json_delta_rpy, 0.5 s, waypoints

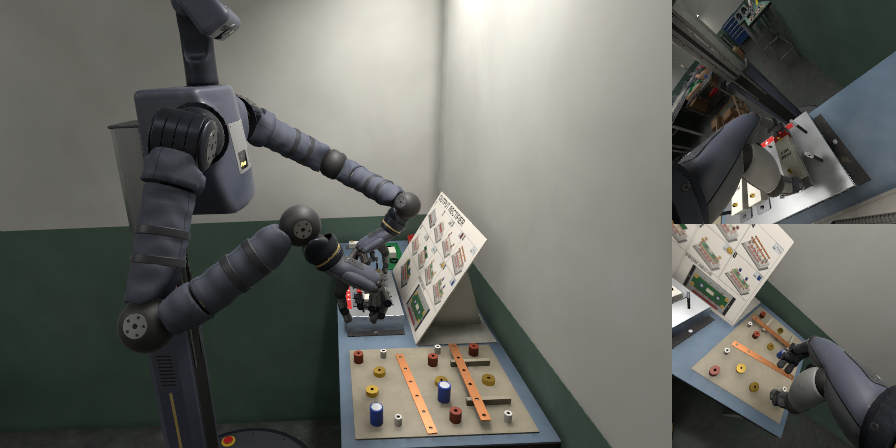R 385 -280 1030, 0 0 -100, 100 9 0, 33, tips 15 23 125, 24 71 125, 6 70 125, -10 40 66, -21 39 59. L 423 143 929, 0 -2 -100, 100 3 0, 75, tips 15 -5 124, 23 -96 127, 6 -94 125, -10 -43 56, -22 -42 51. Base. Camera 369 -1039 1475, -3 95 -32, 100 2 -4

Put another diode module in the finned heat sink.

{"right": {"position": {"x": -0.2, "y": -0.2, "z": 0.0}, "grip": 0.35, "thumb": {"thumb_x": 0.1, "thumb_y": -0.5, "thumb_z": -0.7}, "index": {"index_x": 0.0, "index_y": 0.2, "index_z": 0.0}, "middle": {"middle_x": 0.0, "middle_y": 0.2, "middle_z": 0.1}, "ring": {"ring_x": -0.3, "ring_y": 0.1, "ring_z": 0.0}, "little": {"little_x": 0.0, "little_y": -0.1, "little_z": 0.6}}, "left": {"position": {"x": -0.1, "y": -0.5, "z": -9.0}, "rotation": {"roll": 0.1, "pitch": 0.0, "yaw": 0.0}, "grip": 0.62, "thumb": {"thumb_x": 0.7, "thumb_y": -25.1, "thumb_z": -2.1}, "index": {"index_x": -0.9, "index_y": 6.0, "index_z": 1.6}, "middle": {"middle_x": -0.2, "middle_y": 17.5, "middle_z": -1.1}, "ring": {"ring_x": -0.1, "ring_y": -0.3, "ring_z": -0.3}, "little": {"little_x": 0.7, "little_y": 0.9, "little_z": 0.6}}}
